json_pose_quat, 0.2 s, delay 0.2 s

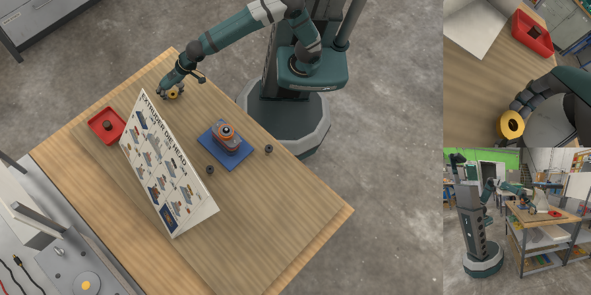R 293 -551 835, 0 0 -100, 36 -93 0, 41, tips 15 19 124, 21 75 126, 4 75 125. Base. Camera 1072 -354 2137, -39 0 -92, -3 100 1
{"arm": {"position": [0.293, -0.551, 0.835], "rotation": [0.000, -0.983, -0.185, -0.001], "gripper": 0.041, "thumb": [0.015, 0.019, 0.124], "index": [0.021, 0.075, 0.126], "middle": [0.004, 0.075, 0.125]}, "base": [0.000, 0.000, 0.000]}

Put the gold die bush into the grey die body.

{"arm": {"rotation": [0.001, -0.983, -0.186, -0.001], "gripper": 0.031, "thumb": [0.015, 0.020, 0.124], "index": [0.021, 0.067, 0.126], "middle": [0.004, 0.067, 0.125]}}
